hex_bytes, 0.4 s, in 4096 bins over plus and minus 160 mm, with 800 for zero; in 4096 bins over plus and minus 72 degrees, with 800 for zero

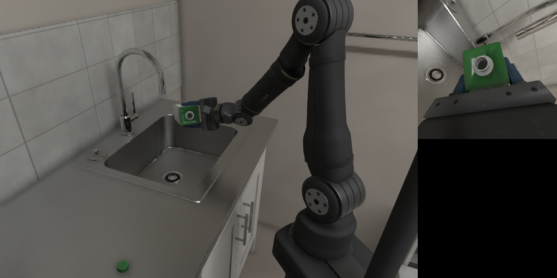R -81 476 989, -88 23 41, -10 -94 33, 67. Camera 783, 0 50 86, 100 0 0

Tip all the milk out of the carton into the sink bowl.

71A7CF8886C87D45B57BD
